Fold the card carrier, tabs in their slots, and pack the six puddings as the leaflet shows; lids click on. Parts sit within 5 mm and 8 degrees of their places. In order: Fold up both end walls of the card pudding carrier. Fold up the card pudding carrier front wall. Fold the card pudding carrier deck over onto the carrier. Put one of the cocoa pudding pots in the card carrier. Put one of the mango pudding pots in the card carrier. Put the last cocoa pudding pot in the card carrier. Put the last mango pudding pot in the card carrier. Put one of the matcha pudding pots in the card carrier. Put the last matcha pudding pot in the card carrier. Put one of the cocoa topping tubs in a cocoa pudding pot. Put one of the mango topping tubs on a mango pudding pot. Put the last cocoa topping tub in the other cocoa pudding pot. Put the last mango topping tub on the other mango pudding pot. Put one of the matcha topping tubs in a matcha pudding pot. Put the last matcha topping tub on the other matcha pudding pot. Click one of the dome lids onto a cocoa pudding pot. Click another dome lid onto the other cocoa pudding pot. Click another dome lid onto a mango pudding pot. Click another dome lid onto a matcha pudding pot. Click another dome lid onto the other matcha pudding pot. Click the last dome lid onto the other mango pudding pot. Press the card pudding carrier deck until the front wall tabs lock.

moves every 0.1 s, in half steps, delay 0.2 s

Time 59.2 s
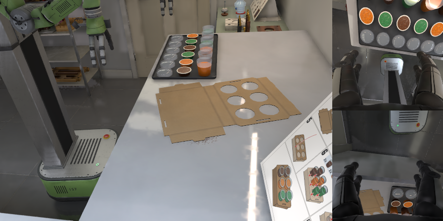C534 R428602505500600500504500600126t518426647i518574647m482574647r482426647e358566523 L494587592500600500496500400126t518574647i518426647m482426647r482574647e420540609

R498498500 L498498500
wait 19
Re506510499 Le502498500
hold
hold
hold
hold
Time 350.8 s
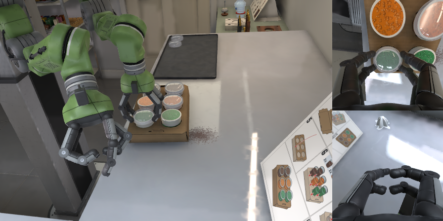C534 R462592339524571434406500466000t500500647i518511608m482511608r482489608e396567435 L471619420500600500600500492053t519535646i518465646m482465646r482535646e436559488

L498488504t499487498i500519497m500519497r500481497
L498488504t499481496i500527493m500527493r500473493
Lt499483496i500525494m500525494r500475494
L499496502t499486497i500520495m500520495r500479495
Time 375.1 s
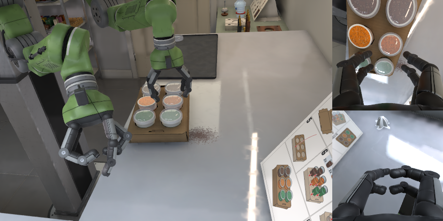C534 R462591340524571434406500466000t500500647i518511608m482511608r482489608e396567436 L493608435501600499598499519069t518542647i518457647m482457647r482543647e445558492

L507502620504444502500
L505502619504442502500
L505500619502442501500
L504502621502444501500
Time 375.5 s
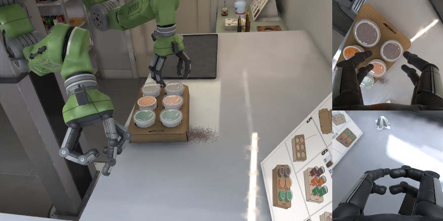C534 R462591340524571434406500466000t500500647i518511608m482511608r482489608e396567436 L494608459500600499583500556069t518543647i518457647m482457647r482543647e440566508

L506502622502444501500
L506502622502444501500
L507500620502444501500
L507502620502444501500
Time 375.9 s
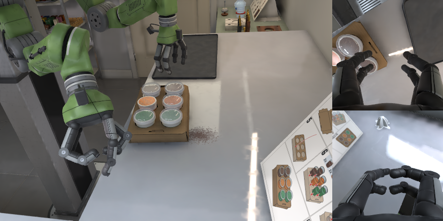C534 R462591340524571434406500466000t500500647i518511608m482511608r482489608e396567436 L496608483501600499554501584069t518543647i518457647m482457647r482543647e433570520

L507502620502442501500
L505502619504444502500
L504500621504444502500
L504500621502444501500
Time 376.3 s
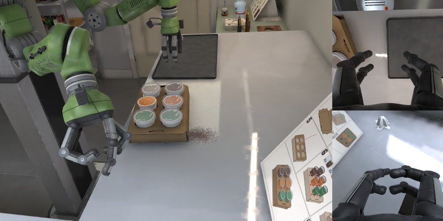C534 R462591340524571434406500466000t500500647i518511608m482511608r482489608e396567436 L497609508501600499517501598069t518543647i518457647m482457647r482543647e427572528

L505502619502442501500
L507502620502442501500
L506500622502444501500
L506500622502444501500
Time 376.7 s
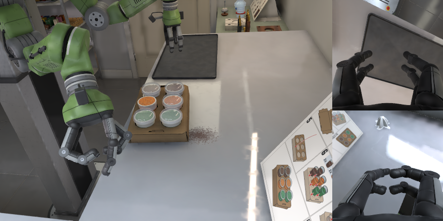C534 R462591340524571434406500466000t500500647i518511608m482511608r482489608e396567436 L498609529500600499482501598069t518543647i518457647m482457647r482543647e426572533

L505500619503444499500
L505500619503444499500
L504500621504444502500
L504500621504444502500
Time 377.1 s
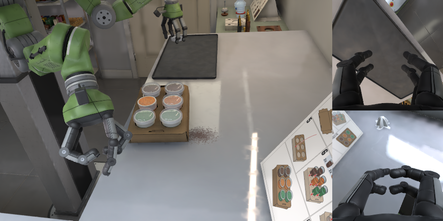C534 R462591340524571434406500466000t500500647i518511608m482511608r482489608e396567435 L500609556501600499441502581069t518543647i518457647m482457647r482543647e429572537

L505500619502444501500
L505498619502442501500
L505500619502444501500
L504508616503446499500
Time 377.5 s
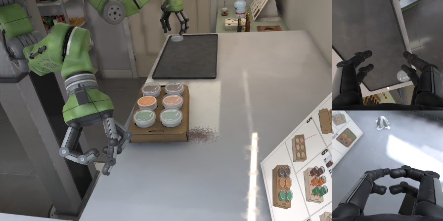C534 R462591340524571434406500466000t500500647i518511608m482511608r482489608e396567436 L501609581500600499414501552069t518543647i518457647m482457647r482543647e436571545

L503518614503454499500
L504532607503472499500
L504542597503488499500
L502540572
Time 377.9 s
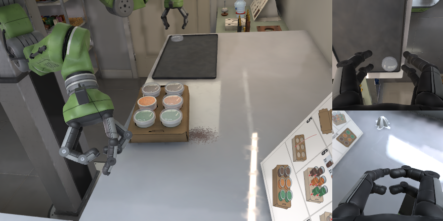C534 R462591340524571433406500466000t500500647i518511608m482511608r482489608e396567436 L502612604500600499402500519069t518543647i518457647m482457647r482543647e443568557

L501528547
L498514523
Le500488504
L498498499
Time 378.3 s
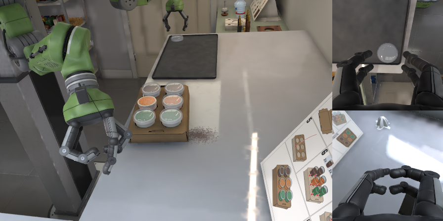C534 R462591340524571433406500466000t500500647i518511608m482511608r482489608e396567436 L503619618499600499401500516069t518543647i518457647m482457647r482543647e447564565

hold
L499500497
L499514497
L498528499
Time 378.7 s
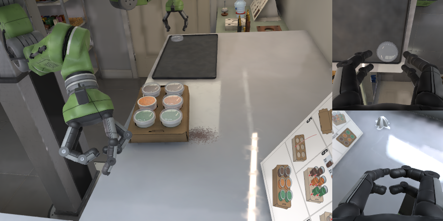C534 R462591340524571433406500466000t500500647i518511608m482511608r482489608e396567436 L503619618500600500401500517069t518543647i518457647m482457647r482543647e447564566

L500540500
L503542499
L506534496
L511522494
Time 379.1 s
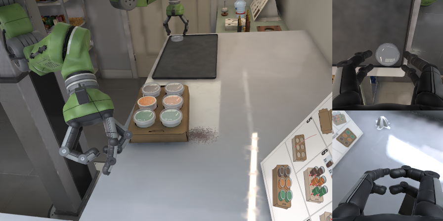C534 R462591340524571433406500466000t500500647i518511608m482511608r482489608e396567436 L503626618500600500401500517069t518543647i518457647m482457647r482543647e447564565

L511514496
L506512496
L501506498
hold
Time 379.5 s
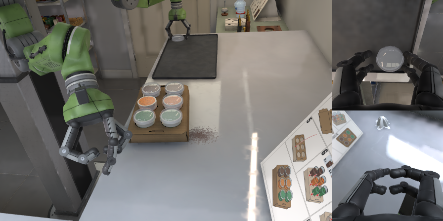C534 R462591340524571433406500466000t500500647i518511608m482511608r482489608e396567436 L506631618500600500401500517069t518543647i518457647m482457647r482543647e449564566

hold
Lt500497500i500503500m500503500r500497500
Lt500495500i500505500m500505500r500495500
hold
Lt500495500i500505500m500505500r500495500
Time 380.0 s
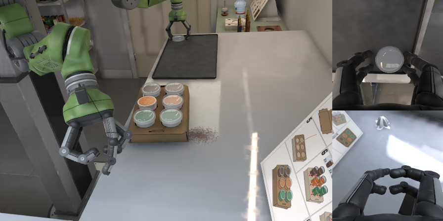C534 R462591340524571433406500466000t500500647i518511608m482511608r482489608e396567436 L506632618500600500401500517068t518542647i518458647m482458647r482543647e449564566

Lt500495500i500505500m500505500r500495500
Li500505500m500505500r500495500
Lt500496499i500506499m500507499r500494499
Lt500492499i500512498m500513498r500488498
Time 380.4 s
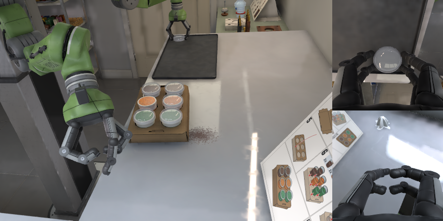C534 R462591340524571433406500466000t500500647i518511608m482511608r482489608e396567436 L506632618500600500401500517056t518536647i518463647m482463647r482537647e449564566

Lt500488497i500517496m500518496r500483496
Li500516497
L498500499m500515497
Lt500492499i500512498m500512498r500487498
Lt500494499i500509498m500509498r500490498
Lt500497499i500506499m500506499r500494499
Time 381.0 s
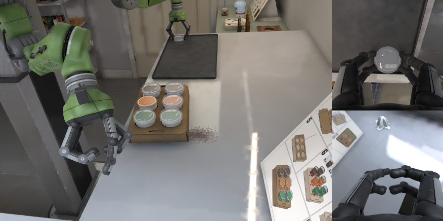C534 R462591340524571433406500466000t500500647i518511608m482511608r482489608e396567436 L506632618500600500401500517049t518533646i518468646m482467646r482533646e449564566

L498500499t500499500i500503500m500504500r500497500
L498502499t501500500i500501500m500502500r500499500
Lt500499500i500500501m500501500
L496504498t500499500r500499500
Lt500498500i500501500m500502500r500497500
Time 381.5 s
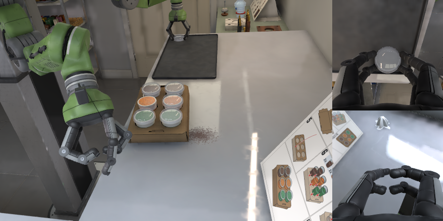C534 R462591340524571433406500466000t500500647i518511608m482511608r482489608e396567436 L506632618500600500401500517050t519534646i518468646m482467646r482534646e449564566

L498502499t500496499i500503499m500505499r500495499
L498498499i500504499m500506499r500494499
L498490499i500505499r500493499
L498478499
L496468498
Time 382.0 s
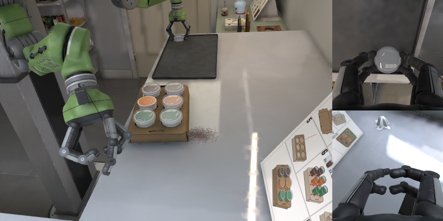C534 R462591340524571433406500466000t500500647i518511608m482511608r482489608e396567435 L506632618500600500401500517050t519533646i518467646m482467646r482534646e449564566

L497464497
L497474497r500494499
L498488499r500495500
hold
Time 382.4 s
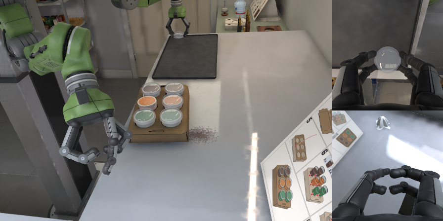C534 R462591340524571433406500466000t500500647i518511608m482511608r482489608e396567436 L506627618500600500401500517050t519533646i518467646m482467646r482533646e449564566

hold
Li500504499m500505499
hold
L497496497t500497500i500504500
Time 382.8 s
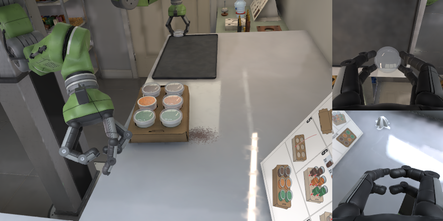C534 R462591340524571433406500466000t500500647i518511608m482511608r482489608e396567436 L506626618500600500401500517049t519533646i518467646m482467646r482534646e449564566

hold
L497498497
hold
Lt500498499m501504499r501496499
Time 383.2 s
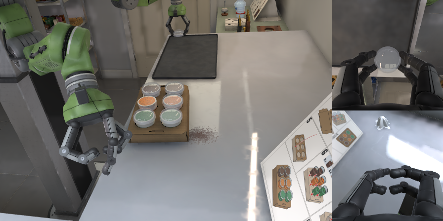C534 R462591340524571433406500466000t500500647i518511608m482511608r482489608e396567436 L506625618500600500401500517050t519533646i518467646m482467646r482534646e449564566

Li501503500m501503500
L496488498t499499500i501502500r501497500
L497472497t499498500i501503500m501504500r501496500
L498460479500508500500t500496500i501506499m501507499r501494499
L500458447500522500500i501506499m501507499r501493499
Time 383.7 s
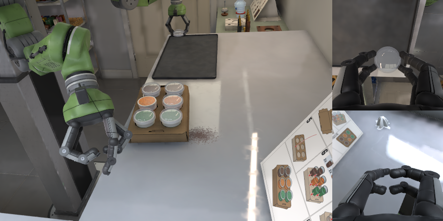C534 R462591340524571433406500466000t500500647i518511608m482511608r482489608e396567436 L506624617500600500401500517051t518534646i518467646m482466646r482534646e449564565

L501466412500534500500i501506499r501494499
L501478386500544500500t500498499i501504499m501505499r501495499
L503488374499550502500i501503499m501503499r501497499
L503492369499552502500t499500500i501501500m501502500r501498500
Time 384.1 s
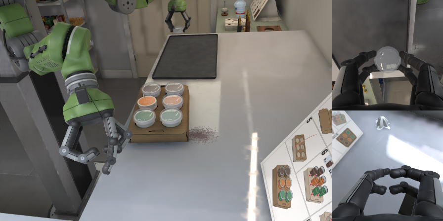C534 R462591340524571433406500466000t500500647i518511608m482511608r482489608e396567436 L506617605501600501406500533050t519533646i518467646m482467646r482534646e446566560

L502492371497550501500t500499500i501501500m501502500r501498500
L497494371497550501500t500496500i501506499m501506499r501493499
L493494371498552499500t500494499i501509498m501509498r501490498
L488492372500552500500t500494499i501509498m501510498r501490498
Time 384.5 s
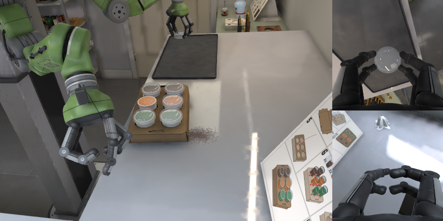C534 R462591340524571433406500466000t500500647i518511608m482511608r482489608e396567436 L507615579500600501424500564051t518534646i518467646m482466646r482534646e440571547

L481492373499554502500t500495499i501507499m501508499r501493499
L477492373497552501500t500497499i501505499m501505499r501494499
L470494374497552501500t500498500i501503500m501504500r501496500
L464494376497552501500t500499500i501502500m501502500r501497500
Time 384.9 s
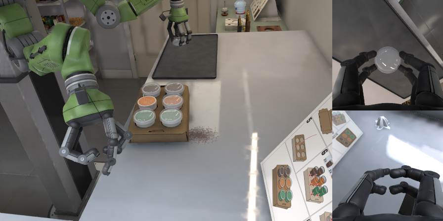C534 R462591340524571433406500466000t500500647i518511608m482511608r482489608e396567436 L505613552500600501453499588049t519533646i518468646m482467646r482533646e433573538

L459494378497552501500i501502500m501502500r501497500
L454492380497552501500i501502500m501503500r501497500
L449492382498552499500i501502500m501503500r501497500
L446492383498552499500i501503499m501504499r501496499
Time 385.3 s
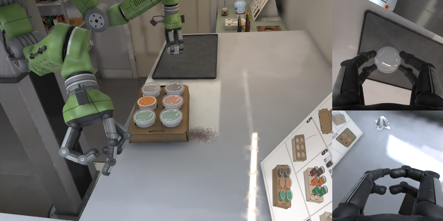C534 R462591340524571433406500466000t500500647i518511608m482511608r482489608e396567436 L498612527500600501487499599050t519533646i518467646m482467646r482534646e425574533

L446494383499552502500i501503499m501504499r501496499
L450494383499552502500i501503499m501504499r501496499
L456496390497550501500t499497499i501504499m501504499r501496499
L465496403497550501500i501505499m501505499r501494499
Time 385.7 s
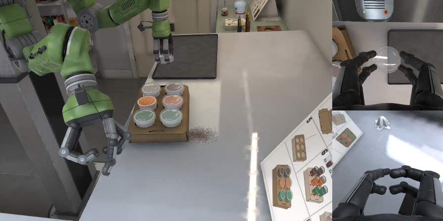C534 R462591340524571433406500466000t500500647i518511608m482511608r482489608e396567436 L487611502501600501524498597050t519534646i518467646m482467646r482534646e420573530

L470498416497552501500t500496499i501505499m501506499r501494499
L476498423497554501500i501506499m501507499r501493499
L480498425497554501500t500495499i501507499m501507499r501492499
L482498424499556502500i501506500m501507499r501493499
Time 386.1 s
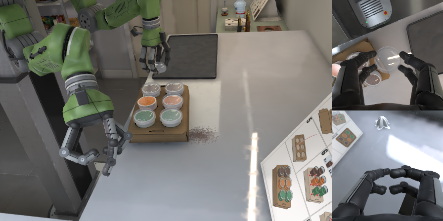C534 R462591340524571433406500466000t500500647i518511608m482511608r482489608e396567435 L480610483501600501557499582050t518533646i518467646m482467646r482534646e422573527

L482498424497556501500t500496500i501506500m501506499r501493499
L484498424497556501500t500497500i501505500m501506499r501494499
L485498427498554499500i501504499m501505499r501495499
L483498426498554499500t500498500i501503500m501504500r501497500
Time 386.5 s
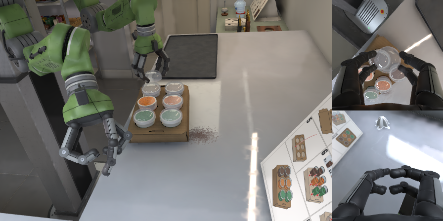C534 R462591340524571433406500466000t500500647i518511608m482511608r482489608e396567435 L477610466500600501585500553049t518533646i518468646m482467646r482533646e426571520

L483498426498554499500t500499500i501502500m501502500r501498500
L483498426498554499500i501501500m501501500r501499500
L484498433498550499500t499500500i501501500m501501500r501499500
L488498448498540499500i501501500m501501500r501499500
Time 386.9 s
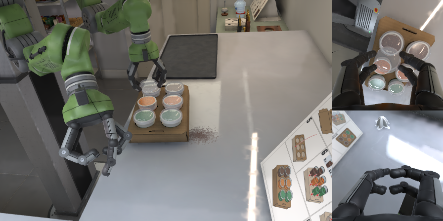C534 R462591340524571433406500466000t500500647i518511608m482511608r482489608e396567436 L474610450500600501599500516050t519533646i518467647m482467646r482534646e430569511

L493498468497524501500t500499500i501502500m501503500r501497500
L497498488497510501500t500497499i501504499m501505499r501495499
L498498499t500496499i501506499m501507499r501493499
Li501506499m501506499r501494499
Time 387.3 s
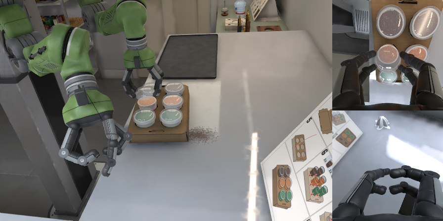C534 R462592339524571434406500466000t500500647i518511608m482511608r482489608e396567436 L472610441500600500600500492051t518534647i518467647m482466647r482534646e432566504

Li501505499m501506499r501494499
Li501504499m501505499r501495499
Li501504499m501504499r501496499
L500500504t500498499i501503499m501504499r501496499
Lt500498500i501503500m501504500r501496500
Li501504500m501504500r501496500
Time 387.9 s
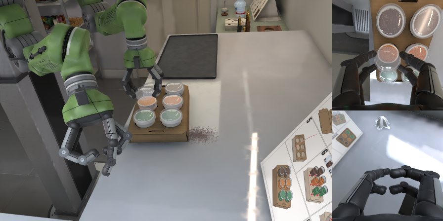C534 R462591340524571434406500466000t500500647i518511608m482511608r482489608e396567436 L472610440500600500600500492050t518533646i518467646m482467646r482534646e432566504

Lt500496500i501506499m501507499r501493499
Li501506499m501507499r501493499
L497498503501500498500t500497499i501504499m501505499r501495499
L492500503501500489500t500498499i501503499m501504499r501496499
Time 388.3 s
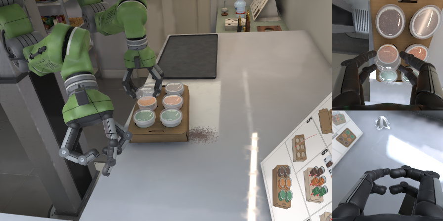C534 R462591340524571434406500466000t500500647i518511608m482511608r482489608e396567436 L472610441500600500600500492050t518533646i518467646m482467646r482534646e432566504

L488504503498500479500t500499500i501501500m501502500r501498500
L483510503497502477500i501501500m501502500r501498500
Re500502500 L484516506497500477500t500497499i501504499m501504499r501495499e470506528
L491524505498500486500t500496499i501506499m501506499r501494499
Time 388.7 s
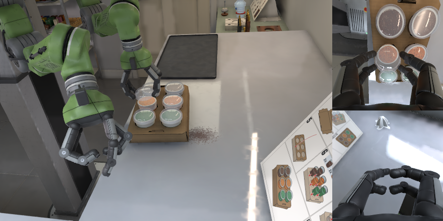C534 R462592339524571434406500466000t500500647i518511608m482511608r482489608e396567436 L471611441509600499599491492050t518534646i518467646m482467646r482534646e429568506

L499528502i501505499m501506499r501494499
L506520501i501507499m501507499r501493499
L511506501t499494499i501509498m501510498r501490498
L510500502500500504500t499492499i501512498m501512498r501488498
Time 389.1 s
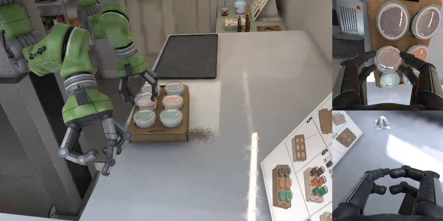C534 R462592340524571434406500466000t500500647i518511608m482511608r482489608e396567435 L470616441517598499598483491051t519534646i518466646m482466646r482534646e425569509

L505502502501500512500t499490498i501514497m501514497r501485497
L503502503501500516500i501514497m501515497r501485497
L504502502502500521500i501514497m501515497r501485497
L502504501501500518500i501514497m501515497r501485497
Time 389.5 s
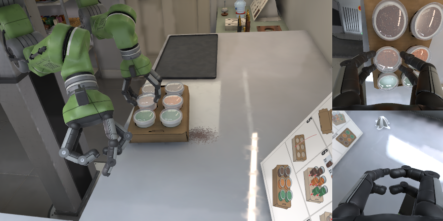C534 R462591340524571434406500466000t500500647i518511608m482511608r482489608e396567435 L472617441512599499599488491052t519534646i518466646m482466646r482535646e427568508

L502506501500500513500i501514497m501515497r501485497
L498508504i501514497m501515497r501485497
L497506503i501514497m501515497r501485497
L497506503500500500500i501515497m501515497r501484497
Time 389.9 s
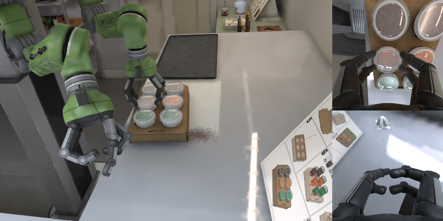C534 R462592339524571434406500466000t500500647i518511608m482511608r482489608e396567435 L473618441501600500600499491052t519534646i518466646m482466646r482535646e431567505

Li501515497m501515497r501484497
Li501514497m501515497r501484497
Li501514497m501515497r501484497
Lt500486497i501518496m501519495r501480495
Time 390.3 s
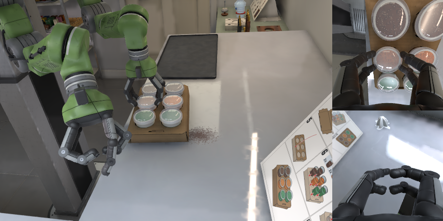C534 R462591340524571434406500466000t500500647i518511608m482511608r482489608e396567436 L472618441500600500600500491052t519534646i518466646m482466646r482535646e431567505

Lt500478494i501530491m501531490r501468490
L498508505t499475493i501534489m501535488r501465488
L498512505i501534489m501535488r501465488
L498514505t499476493i501534488m501535488r501465488
L498520505i501534489m501535488r501465489
L498524505i501534489m501535488r501465489
L498528505
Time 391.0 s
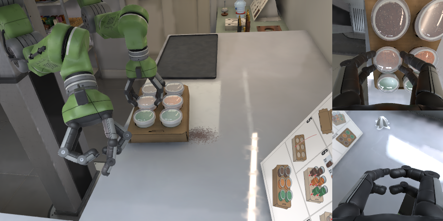C534 R462591340524571433406500466000t500500647i518511608m482511608r482489608e396567435 L473618441501600499600499491050t519533646i518467645m482467646r482534646e431567505

L498530505
L498530505
hold
L498522505
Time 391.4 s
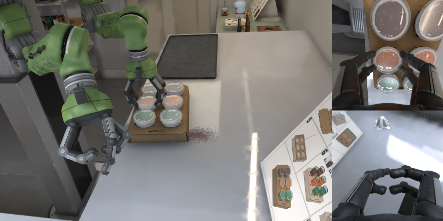C534 R462591340524571433406500466000t500500647i518511608m482511608r482489608e396567435 L473619440501600499600499491050t519533646i518467645m482467645r482534646e431567505

L498512505t499482495i500526493m500526493r500473493
L498506505t500494499i500509499m500509499r500490499
L498500505t500499500i500501500m500501500r500499500
L498496505t500499500
